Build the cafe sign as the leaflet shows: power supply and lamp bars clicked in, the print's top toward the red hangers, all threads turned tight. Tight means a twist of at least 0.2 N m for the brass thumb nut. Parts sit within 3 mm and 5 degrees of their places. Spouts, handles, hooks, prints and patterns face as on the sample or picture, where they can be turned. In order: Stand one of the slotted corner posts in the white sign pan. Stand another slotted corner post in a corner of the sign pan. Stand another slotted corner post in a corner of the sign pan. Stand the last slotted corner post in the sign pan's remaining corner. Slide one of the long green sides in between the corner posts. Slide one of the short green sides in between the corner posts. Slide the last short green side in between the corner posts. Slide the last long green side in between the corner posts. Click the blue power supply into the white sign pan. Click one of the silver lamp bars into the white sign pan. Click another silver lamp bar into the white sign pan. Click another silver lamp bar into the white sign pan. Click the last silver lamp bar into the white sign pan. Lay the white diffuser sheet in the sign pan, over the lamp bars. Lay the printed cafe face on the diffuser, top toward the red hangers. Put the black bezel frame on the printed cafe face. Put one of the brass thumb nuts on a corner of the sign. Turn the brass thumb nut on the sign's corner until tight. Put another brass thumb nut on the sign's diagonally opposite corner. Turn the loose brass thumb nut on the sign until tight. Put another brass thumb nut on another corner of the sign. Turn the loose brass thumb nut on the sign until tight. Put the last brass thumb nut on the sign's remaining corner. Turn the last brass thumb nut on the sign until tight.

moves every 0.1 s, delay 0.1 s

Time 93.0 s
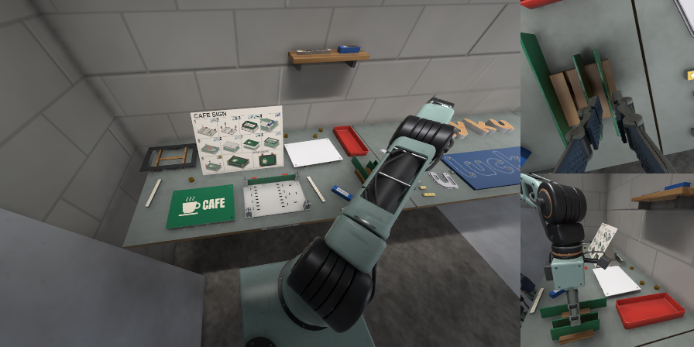C551 R647650387500600501599500514018e587563325 E492550

R500517500
R500515500
R500512500
R500506500
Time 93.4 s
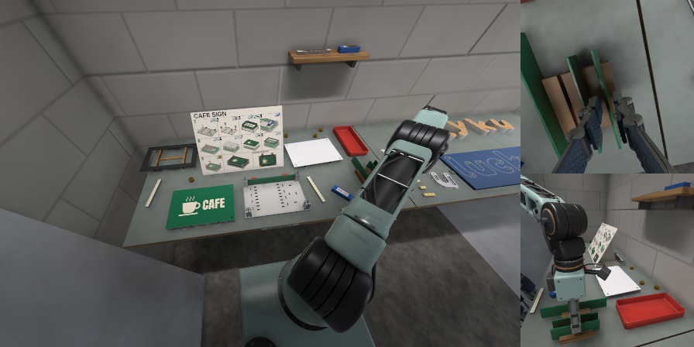C551 R647657387499600501599500514018e587567326 E492550

hold
hold
R500500500500500500482
hold
hold
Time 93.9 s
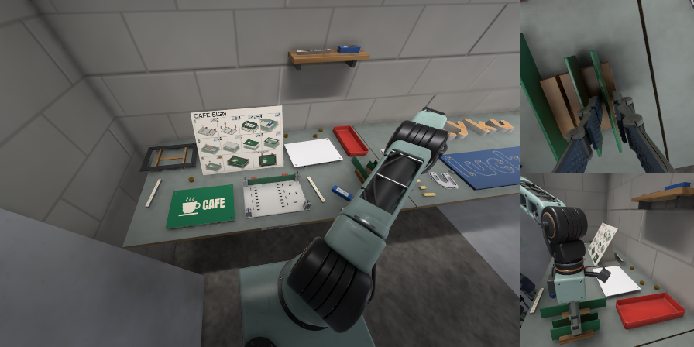C551 R647658387500600501599500514018e587567326 E492550

hold
hold
hold
hold
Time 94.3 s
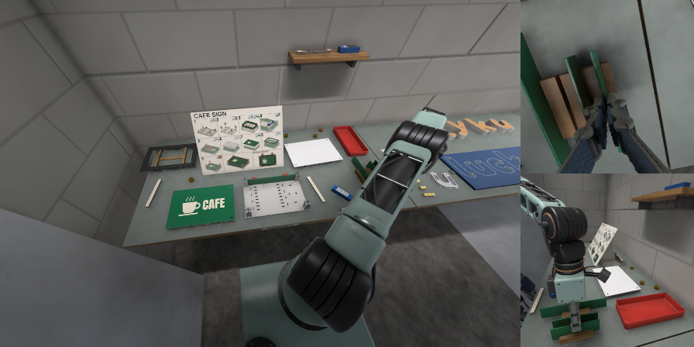C551 R647658387500600501599500514003e587567326 E492550

hold
R500495500
R500490500
R500484500
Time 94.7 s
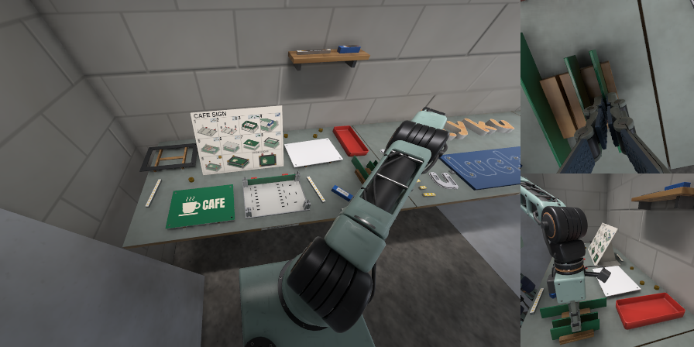C551 R647657387500600501599500514002e587567326 E492550

R499480500
R493471499
R484463497
R471463494
